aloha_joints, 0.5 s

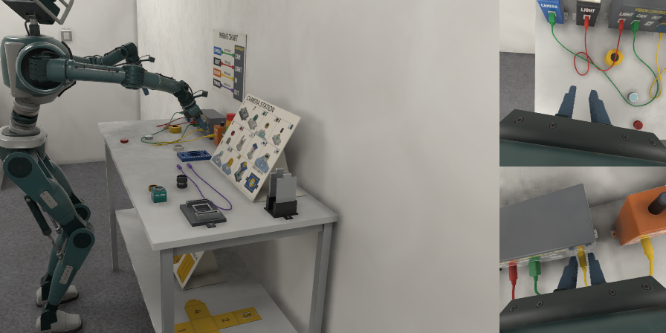R joints 86 16 -106 58 70 -52 55, 688 -109 56, 53 2 -85, 1 -100 -2, 20. L joints 69 42 -59 113 65 -98 50, 487 165 174, 34 -7 -94, -18 -98 1, 26. Torso joints 415. Base. Camera 67 -2061 572, 38 87 -32, 92 -39 4
[1.209, 0.740, -1.029, 1.971, 1.140, -1.713, 0.880, 0.23, 1.504, 0.272, -1.842, 1.021, 1.216, -0.903, 0.954, 0.19, 0.415, 0.000, 0.000, 0.000]

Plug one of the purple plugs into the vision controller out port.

[1.209, 0.741, -1.029, 1.973, 1.140, -1.713, 0.881, 0.23, 1.575, 0.330, -1.863, 1.141, 1.237, -0.932, 0.980, 0.23, 0.415, 0.000, 0.000, 0.000]
